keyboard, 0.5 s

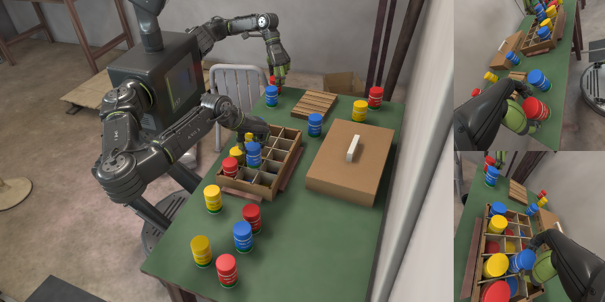R 6 708 845, 2 100 -1, 85 -1 52, 40, tips 15 16 124, 24 70 125, 6 71 125, -10 43 56, -22 42 51. L 117 749 1302, 0 100 0, -28 0 96, 59, tips 15 -10 124, 24 -84 125, 6 -84 125, -10 -40 66, -22 -39 60. Base. Camera 821, -7 65 76, 99 10 0

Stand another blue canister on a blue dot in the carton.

R> f32 x15 L> f1 w1
